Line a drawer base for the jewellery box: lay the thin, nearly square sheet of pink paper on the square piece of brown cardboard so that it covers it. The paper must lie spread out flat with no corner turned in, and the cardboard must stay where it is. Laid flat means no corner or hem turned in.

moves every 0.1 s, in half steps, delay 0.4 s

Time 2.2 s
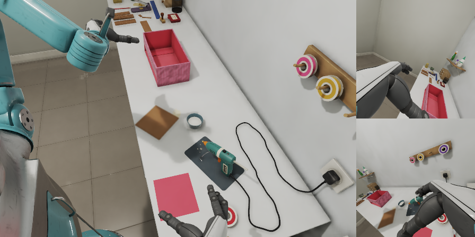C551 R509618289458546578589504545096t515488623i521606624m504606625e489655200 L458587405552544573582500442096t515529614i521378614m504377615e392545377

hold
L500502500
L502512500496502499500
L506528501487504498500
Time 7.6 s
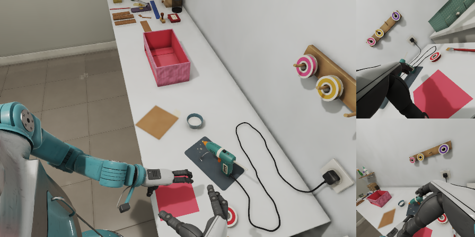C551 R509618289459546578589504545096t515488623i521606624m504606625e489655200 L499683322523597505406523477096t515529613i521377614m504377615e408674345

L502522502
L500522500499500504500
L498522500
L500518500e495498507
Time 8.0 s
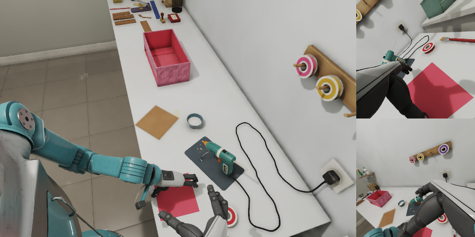C551 R509618289459546578589504545096t515488623i521606624m504606625e489655200 L502691323504600501403504476096t515529613i521377614m504377615e416673344

hold
L500506500
hold
hold
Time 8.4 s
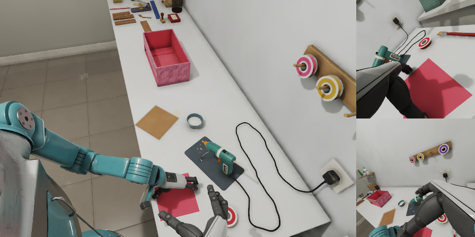C551 R509618289459546578589504545096t515488623i521606624m504606625e489655200 L502696323500600500403500476096t515529613i521377614m504377615e415673344

L500504500t500497502i500505503m500502502
Lt500493505i500511507m500507506
L500502500t500488507i500514509m500511508
L500500500i500513508m500512508
L498502500i500515506m500515507
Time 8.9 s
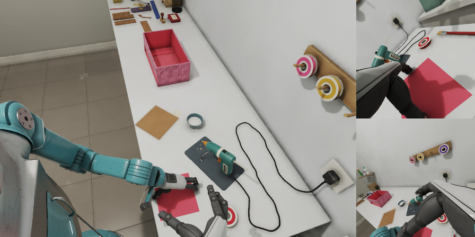C551 R509618289459546578589504545096t515488623i521606624m504606625e489655200 L502696323501600500403501476096t515529613i521377614m504377614e415673344

L496504501t500495503i500518505m500516506
L496504501t500494503i500515503m500515504
L494504501t500493503i500505501m500513502
Lt500490504m500511501
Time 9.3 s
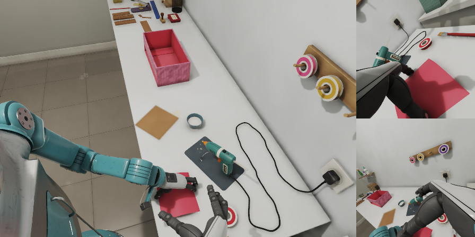C551 R509618289459546578589504545096t515488623i521606624m504606625e489655200 L503695323502600500403502476096t515521619i521388621m504383621e416673344

Lt500488503i500502500m500507501
Li500503500m500507501
Lm500507501
Lt500495500
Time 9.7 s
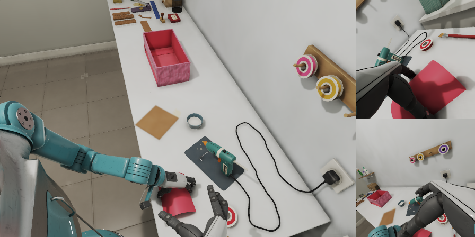C551 R509618289458546578589504545096t515488623i521606624m504606625e489655200 L503693323502600500403502476096t515513622i521402626m504395624e416673345

Lt500495500i500502500m500508501
L498506498t500490500i500507500m500513501
L498502498t500486501i500511500m500513501
L498500500t500487501i500511500m500513501
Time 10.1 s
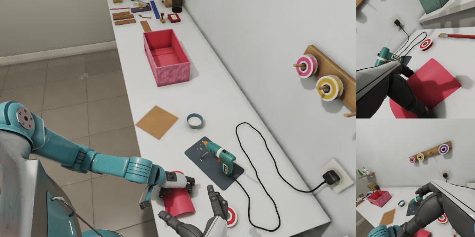C551 R509618289459546578589504545096t515488623i521606624m504606625e489655200 L503693323501600500403501476090t515506624i521404626m504397624e416673345

L498500500t500488500i500511500m500512500
L498498500t500490500i500505500m500512500
Li500504500m500511500
L500496500t500498500i500503500m500505500
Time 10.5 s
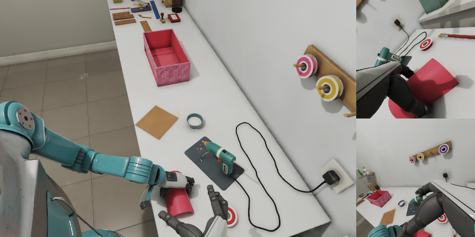C551 R509618289458546578589504545096t515488623i521606624m504606625e489655200 L502693323501600500403501476071t515496625i521413626m504407625e417673344

L500492500t500502500i500501500m501500500
L500486500496500499500t501494499i500506499m500502499
L500478502487500496500t501486498i500510499m500505499
L499464506477500494500t501482497i500512498m500507499
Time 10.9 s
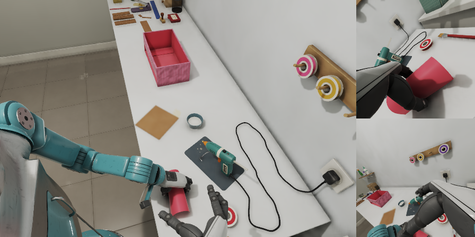C551 R509618289458546578589504545096t515488623i521606624m504606625e489655200 L502693323500600500403500476049t515485625i521420626m504421625e417673344

L498452511468500491500m500506500
L495448517464500492500t500496500m500505500
L492450526464500492500t500502501i500501501
L496464521475500494500t499504501i500500501m500502500
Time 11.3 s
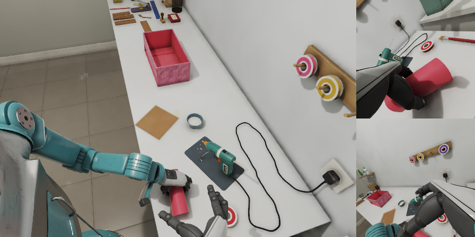C551 R509618289459546578589504545096t515488623i521606624m504606625e489655200 L502689323502600493403500476036t516477624i521428625m504424625e417673345

L498484511m500502500
L500498502498500498500t500502501
Lt500502501i500499501
Lt500502501m500500501
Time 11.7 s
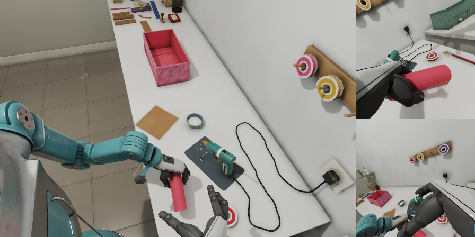C551 R509618289458546578589504545096t515488623i521606624m504606625e489655200 L501678326508595469403500476023t516470623i521434624m504430624e414672348

Lm500501500
Li500501500m500501500
L497498509500502500500m500501500
L494494523500508500500t500501500i501499500m500499501
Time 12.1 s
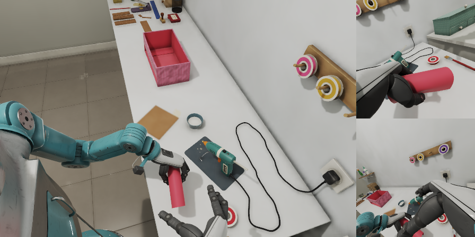C551 R509618289458546578589504545096t515488623i521606624m504606625e489655200 L501677326509594466403500476026t515474624i521433625m504432624e414672348

L491490540500512500500t500502500i501497500m500497501
L488488557500516500500i500496500m500497500
L484488572500522500500t500502500
L481486587500526500500
